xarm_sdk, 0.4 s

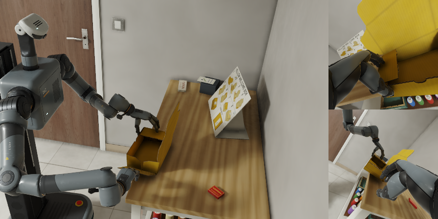R 536 -266 867, 11 48 -87, 18 85 49, 32, tips 16 22 124, 26 71 124, 6 71 125, -15 71 121. L 560 127 861, 30 -4 -95, -94 -16 -29, 80, tips 16 2 124, 28 -95 125, 6 -95 124, -17 -95 121. Base. Camera 753 -1262 1870, -7 85 -53, 99 12 6
right.set_servo_cartesian([536.4, -266.0, 867.4, 150.4, 0.2, 167.7])
right.set_gripper_position(283)
right.move_thumb(16.3, 22.5, 123.6)
right.move_index(25.7, 70.9, 124.4)
right.move_middle(5.6, 71.1, 124.8)
right.move_ring(-14.8, 71.5, 120.5)
left.set_servo_cartesian([560.1, 126.6, 860.5, -163.1, -5.2, -81.8])
left.set_gripper_position(713)
left.move_thumb(16.3, 2.0, 123.5)
left.move_index(28.0, -94.8, 125.1)
left.move_middle(5.6, -95.3, 124.4)
left.move_ring(-16.9, -94.8, 121.2)
base.move(0.0, 0.0, 0.0)

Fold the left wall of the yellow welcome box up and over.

right.set_servo_cartesian([537.9, -262.6, 826.6, 148.7, -0.3, 167.7])
right.set_gripper_position(281)
right.move_thumb(16.2, 23.2, 123.6)
right.move_index(25.4, 70.9, 123.9)
right.move_middle(5.6, 71.2, 124.8)
left.set_servo_cartesian([560.0, 127.1, 846.3, -165.7, -5.2, -81.6])
left.set_gripper_position(577)
left.move_thumb(16.6, 0.3, 124.0)
left.move_index(27.8, -94.7, 125.2)
left.move_middle(5.6, -87.0, 126.5)
left.move_ring(-17.0, -94.4, 121.2)
